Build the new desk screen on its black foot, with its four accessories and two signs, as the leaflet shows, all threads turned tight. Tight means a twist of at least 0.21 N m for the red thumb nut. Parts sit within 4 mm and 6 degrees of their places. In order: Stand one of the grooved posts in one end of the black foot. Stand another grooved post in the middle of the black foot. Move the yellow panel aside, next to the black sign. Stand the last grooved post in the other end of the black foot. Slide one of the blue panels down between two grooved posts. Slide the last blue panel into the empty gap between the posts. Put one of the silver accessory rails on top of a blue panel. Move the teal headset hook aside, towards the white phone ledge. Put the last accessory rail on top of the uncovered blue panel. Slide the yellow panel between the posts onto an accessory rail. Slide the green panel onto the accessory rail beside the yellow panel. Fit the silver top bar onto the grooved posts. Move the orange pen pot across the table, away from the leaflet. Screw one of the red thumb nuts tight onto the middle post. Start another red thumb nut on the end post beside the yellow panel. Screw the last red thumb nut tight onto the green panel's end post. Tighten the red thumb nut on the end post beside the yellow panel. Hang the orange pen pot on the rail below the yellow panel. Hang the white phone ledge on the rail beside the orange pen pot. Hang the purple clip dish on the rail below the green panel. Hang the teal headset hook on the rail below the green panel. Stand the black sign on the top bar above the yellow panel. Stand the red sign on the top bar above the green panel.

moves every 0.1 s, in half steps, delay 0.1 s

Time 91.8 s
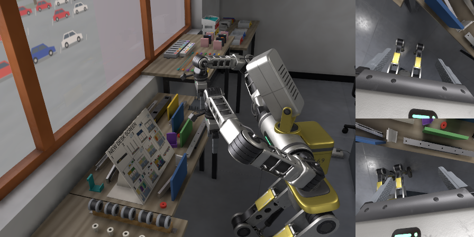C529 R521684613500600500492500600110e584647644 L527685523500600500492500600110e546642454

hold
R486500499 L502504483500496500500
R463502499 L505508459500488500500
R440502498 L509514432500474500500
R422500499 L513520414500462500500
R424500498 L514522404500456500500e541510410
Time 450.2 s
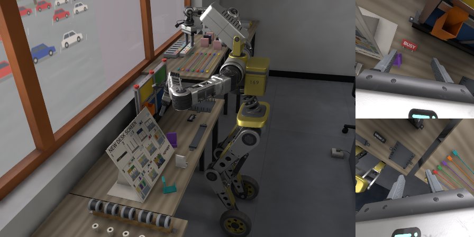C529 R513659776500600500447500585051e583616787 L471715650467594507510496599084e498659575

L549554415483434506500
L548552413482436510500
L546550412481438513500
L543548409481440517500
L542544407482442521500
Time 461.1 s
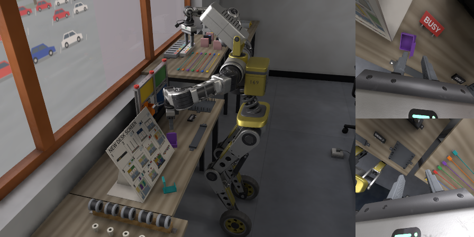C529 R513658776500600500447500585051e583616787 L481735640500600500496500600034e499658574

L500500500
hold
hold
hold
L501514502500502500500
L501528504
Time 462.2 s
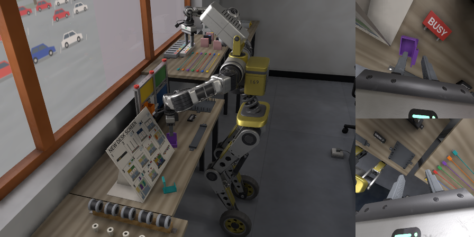C529 R513659776500600500447500585051e583616788 L480745639500600500497500600034e497662575

L500504500
hold
L500500500500500500473
hold
hold
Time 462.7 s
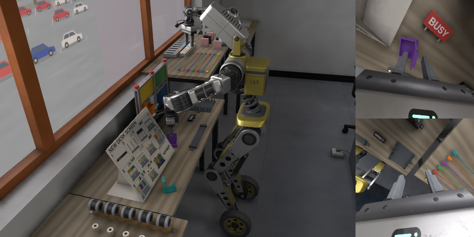C529 R513659776500600500447500585051e583616788 L480747639500600500497500600032e497662576

hold
L500498500
L500488500500500500497
L500476500500500500504
L500466500
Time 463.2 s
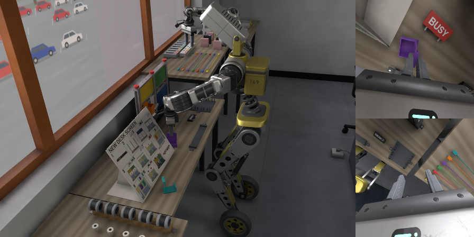C529 R513659776500600500447500585051e583616788 L480746639500600500497500600009e497662576

L500460500
L500460500
L500468500
L500482500
hold
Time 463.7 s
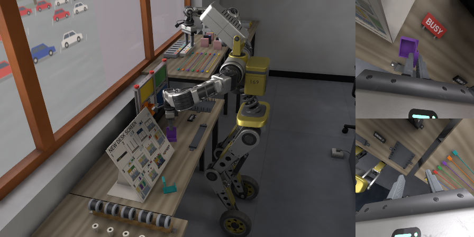C529 R513659776500600500447500585051e583616788 L481736639500600500497500600009e499659573

hold
hold
L504502524501494502500e480496522
L509504552500486500500e464498544
L515506575500476500500e453502565
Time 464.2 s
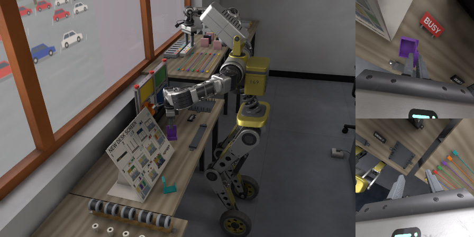C529 R513658776500600500447500585051e583616788 L481736643500600500493500600009e498658575

L518508587500468500500
L519508593500464500500
L520508595500462500500
L519506597502462499500
L518506595502464499500
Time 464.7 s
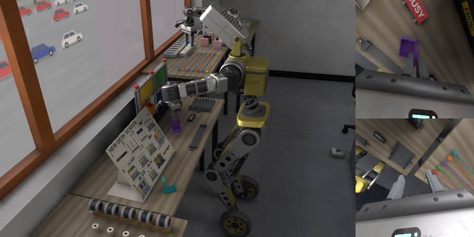C529 R513659776500600500447500585051e583616787 L486738667500600499463501593009e485660597

L520506595500464500500e481508591
L519506591501466502500
L514506576503474501500
L509504552502484499500
L505502526500492500500
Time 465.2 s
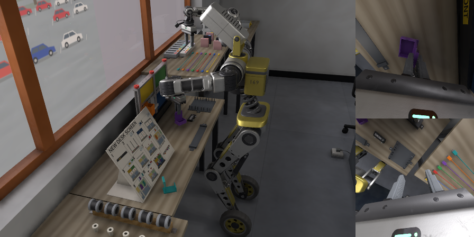C529 R513659777500600500447500585051e583616787 L491739691500600500438500578009e481664621

hold
hold
L500500500
L500502500
L500514500
L500528500
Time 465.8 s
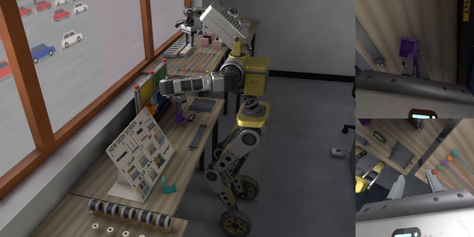C529 R513659776500600500447500585051e583616787 L491740693500600500436500577009e481665624

L500530500
L500524500502500499500
L500516500
L500512500
hold
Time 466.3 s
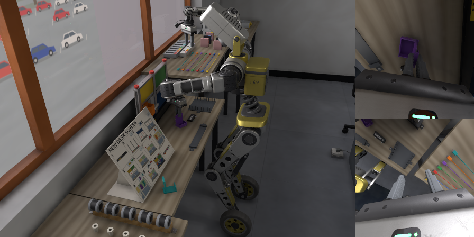C529 R513659776500600500447500585051e583616787 L491747693500600501436499577009e482668625

hold
L500502500500500500500
hold
L500502500500500500523
hold
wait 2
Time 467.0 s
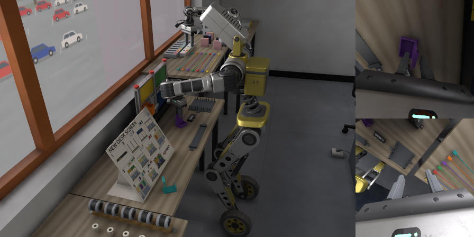C529 R513659776500600500447500585051e583616787 L491747693500600500436500577032e482669625

L500496500
L500474500
L500450500501502502500
L501438497503520503500
L502438493506540506500
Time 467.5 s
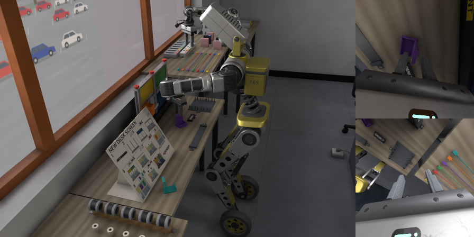C529 R513659776500600500447500585051e583616787 L491742693499600501437499577032e481666624

L504454486508562510500
L505476483509578514500
L508494480508584518500e502482463
L507502478508584523540
L509510482507582527540
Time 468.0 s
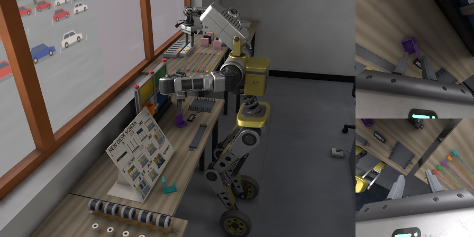C529 R513659776500600500447500585051e583616787 L492732689491599511492488599032e481659615

L510518486506578530540
L511528490503576533513
L511534496501572534500
L509534501501556527500
L508530504500538519500
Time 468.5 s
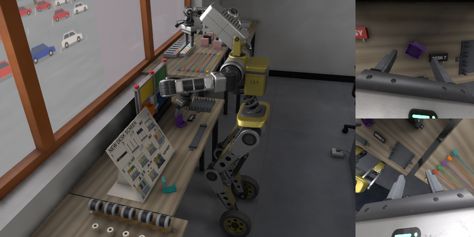C529 R513659776500600500447500585051e583616787 L495737686477594527564493577083e482659609

L506518504499520511500
hold
L500500500
hold
L500502500
L500514500
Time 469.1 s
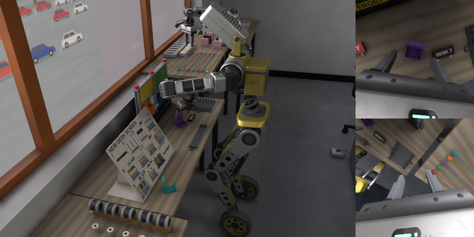C529 R513659776500600500447500585051e583616787 L496742686474591531577500564083e482662610

L500528500
L499538503
L497542503499500498500e500520513
L496542506
L493538509
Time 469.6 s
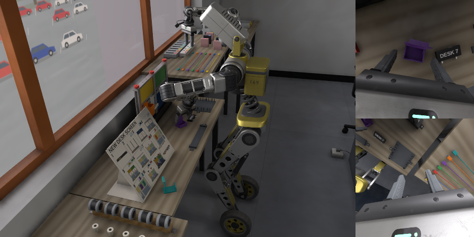C529 R513659776500600500447500585051e583616787 L496750687474592531577500564083e482666612

L491538511
L491534511
L493526509
L494518506
L497508503
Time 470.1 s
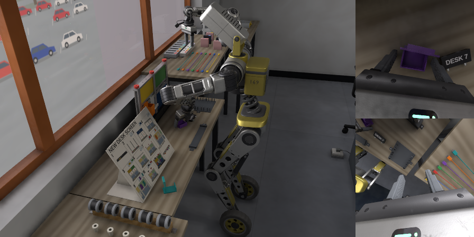C529 R513659776500600500447500585051e583616787 L493759690475592531577500564083e482672616

hold
L500500500500500500469
hold
hold
hold
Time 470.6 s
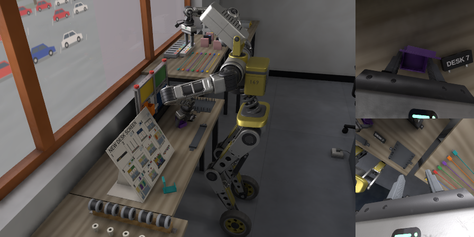C529 R513659776500600500447500585051e583616787 L493760690474592531577500564057e482673616

L500498500
L500488500500500500495
L500476500
L500466500
L500460500
L500462500
